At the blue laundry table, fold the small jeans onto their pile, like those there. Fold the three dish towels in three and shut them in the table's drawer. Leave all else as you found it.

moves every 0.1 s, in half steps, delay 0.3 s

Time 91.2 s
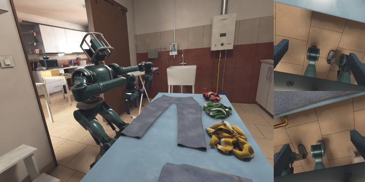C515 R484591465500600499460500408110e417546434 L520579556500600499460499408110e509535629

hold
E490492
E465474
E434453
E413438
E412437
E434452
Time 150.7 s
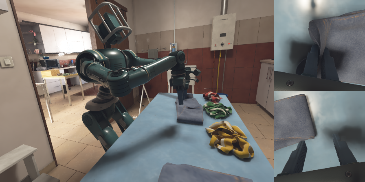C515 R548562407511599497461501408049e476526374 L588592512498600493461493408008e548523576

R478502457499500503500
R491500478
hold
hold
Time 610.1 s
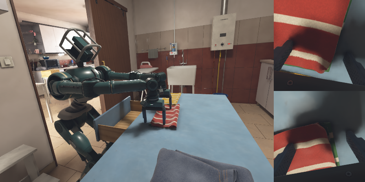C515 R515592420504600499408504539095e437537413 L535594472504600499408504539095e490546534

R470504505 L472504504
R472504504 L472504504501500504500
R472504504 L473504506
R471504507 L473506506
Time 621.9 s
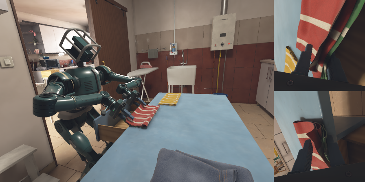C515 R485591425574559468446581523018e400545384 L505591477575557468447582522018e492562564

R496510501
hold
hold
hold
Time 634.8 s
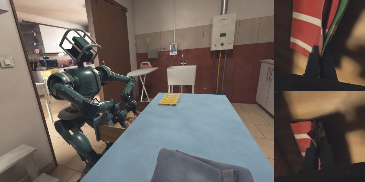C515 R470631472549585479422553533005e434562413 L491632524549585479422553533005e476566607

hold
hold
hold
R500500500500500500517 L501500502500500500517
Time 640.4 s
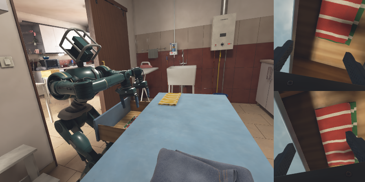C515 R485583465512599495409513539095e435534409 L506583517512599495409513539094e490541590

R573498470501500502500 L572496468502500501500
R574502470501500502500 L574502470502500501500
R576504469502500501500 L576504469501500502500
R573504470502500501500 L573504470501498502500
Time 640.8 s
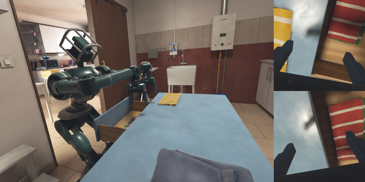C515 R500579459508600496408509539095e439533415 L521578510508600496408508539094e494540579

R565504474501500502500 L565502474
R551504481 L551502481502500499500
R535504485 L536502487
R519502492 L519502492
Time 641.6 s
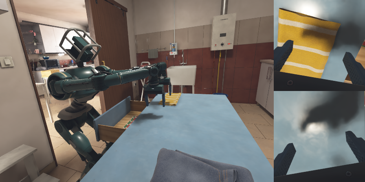C515 R522580450505600498408505539095e447533432 L543580501504600498408504539094e496538559

hold
R502500499
hold
hold
R500500500
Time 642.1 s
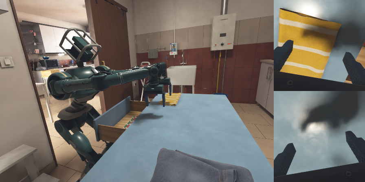C515 R522580450505600498408506539095e447533432 L543580501505600498408505539094e496538560

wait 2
B500501500
B500505500
B500510500
B499516500
B499521500
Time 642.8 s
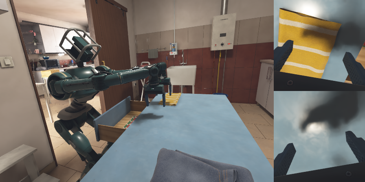C515 R522580450505600498408506539095e447533433 L543580501505600498408505539094e496538560

B499525499
B499529499
B499532499
B499534500
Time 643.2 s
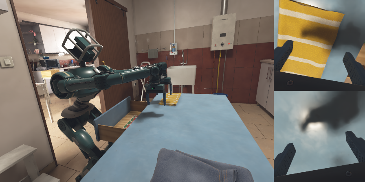C515 R525580457505600498408506539095e450533441 L545580508505600498408505539094e499538568

B499535500
B499536500
B499536499
B499535499
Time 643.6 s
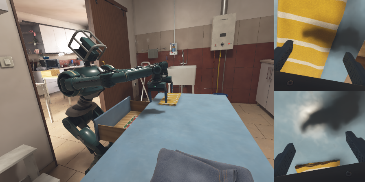C515 R530580470505600498408506539095e455533455 L551580521505600498408505539094e504538582

B499533499
B499530500
B499527500
B499523500
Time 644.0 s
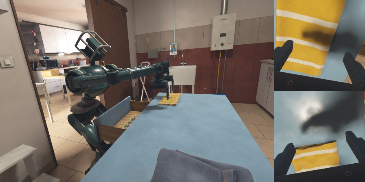C515 R536580484505600498408506539095e461533469 L556580535505600498408505540094e510538596

B500518499
B500513499
B500508500
hold
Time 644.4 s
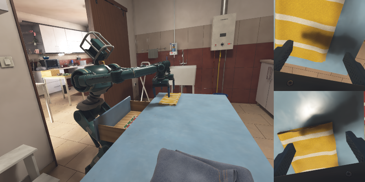C515 R540580495505600497408506540095e465533479 L560580546505600498408505540094e514538606

hold
hold
hold
hold
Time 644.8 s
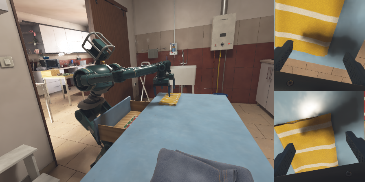C515 R541580498505600497408506540095e465533481 L562580548505600498408505540094e515538607

R500504500 L500504500
R500508500 L500510500
R500516500501500502500 L500516500501500502500
R500520500501500504500 L500520500
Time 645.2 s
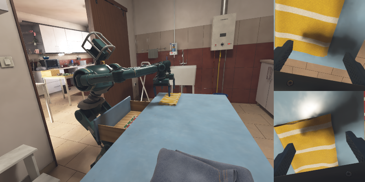C515 R541580497505600498408506540095e465533480 L561580548505600498408505540094e515538607

R498524501 L502524499501500502500
R498526501501500504500 L502526499501500504500
R500526500 L500528500
R501526502503500503500 L500528500501500502500
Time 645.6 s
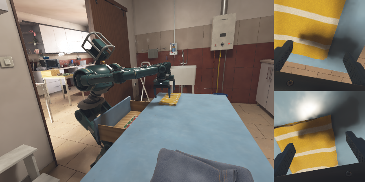C515 R541584497503600498408504540095e466535481 L562584548503600499408504540094e515540607

R498524501 L502524499501498502500
R498520501501500502500 L502522499
R500516500 L500518500501500502500
R501512502501498502500 L500512500
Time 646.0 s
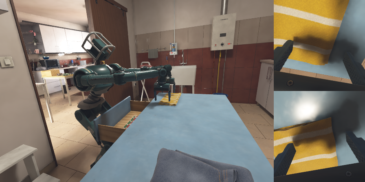C515 R540590498501600500408501540095e466538482 L562590548501600499408501539094e515543606

hold
hold
hold
R500500500
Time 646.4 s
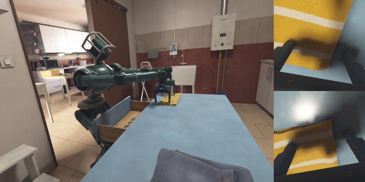C515 R540592497500600500408500539095e467539483 L562593548500600500408500539094e515544605

hold
L500500500
R500502500 L500502500
R500504500 L500504500
hold
R500502500 L500504500
R500504500
L500504500
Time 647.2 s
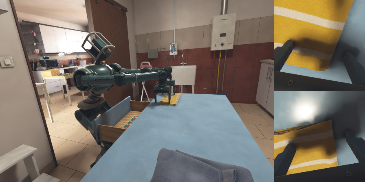C515 R540593498500600500408500539095e467540483 L562593548500600500408500539094e515544605

R500504500
L500504500
hold
hold
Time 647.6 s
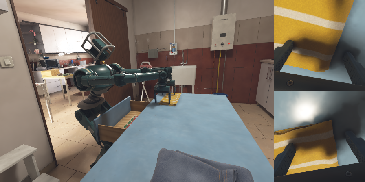C515 R540593498500600500408500539095e467540483 L562594548500600500408500539094e514545605

hold
R497504497 L497504497
R493502492 L493504492
R489502485 L490502486
R486504481 L486502481
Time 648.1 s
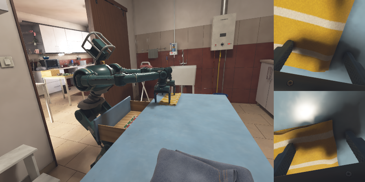C515 R540593497500600500408501539095e466540483 L562594548501600500408501539094e514545605

R483504478 L482502476
R479504473 L479502473
R478504469 L477502472
R476502470 L477502472
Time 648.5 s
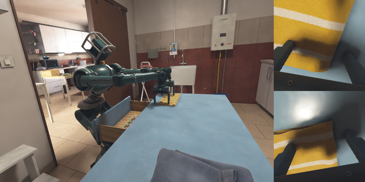C515 R537593494501600500408501539095e464540476 L559594544501600500408501539094e514545604

R477504472 L479502473
R479504471 L479502473
R479502471 L477502472
R478502469501502502500 L477502472
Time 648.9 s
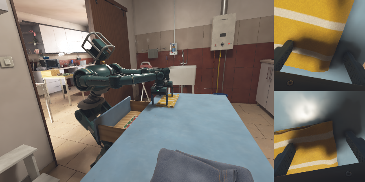C515 R533593488501600500408501539095e460540467 L554594538501600500408501539094e514546601

R476504470 L479502471
R477504472 L479502471
R479502471 L479502473
R479502471 L479502473
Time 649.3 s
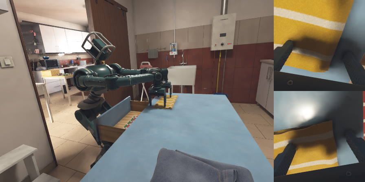C515 R528593482501600500408501539095e456540460 L549594532501600499408501539094e513546597

R479504471 L477502472
R479504471 L477502472
R478502469 L479502473
R476502470 L479502473
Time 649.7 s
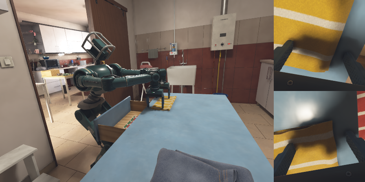C515 R523593476501600500408501539095e451540454 L544594526501600500408501539094e513547593

R477504473 L477502473
R475504474 L476502476
R474502475 L474502476
R474502476 L474502476
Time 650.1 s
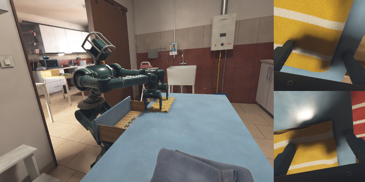C515 R518593470501600500408501539095e446541449 L539594520501600500408501539094e511547589

R475504478 L475502478
R473504479 L473502479
R472502483 L472504483
R471502488 L472504490
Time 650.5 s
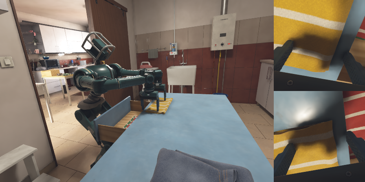C515 R513593465501600500408501539095e440541444 L534594515501600499408501539094e510547586

R470504492 L469502493
R470504492 L469502493
R471502494 L470502497
R470502499 L471502500
